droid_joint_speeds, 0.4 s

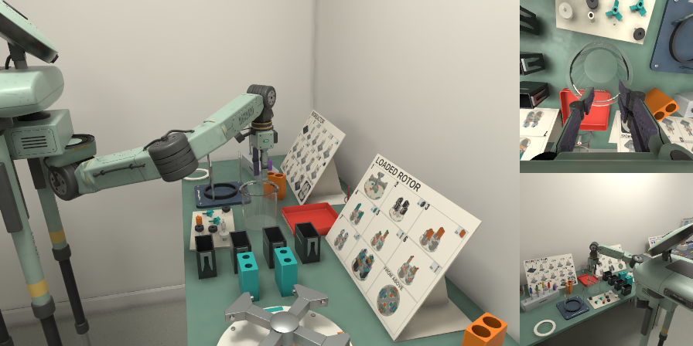R joints 47 105 -78 86 -74 101 -137, 769 -9 176, 0 4 -100, 0 100 4, 40. Torso joints 618. Base. Camera 446 -1115 624, 25 90 -36, 96 -28 -3

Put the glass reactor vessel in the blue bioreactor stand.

[0.11, -0.01, 0.03, 0.05, 0.00, 0.01, -0.06, 0.67, 0.000, 0.000, 0.000, 0.000]
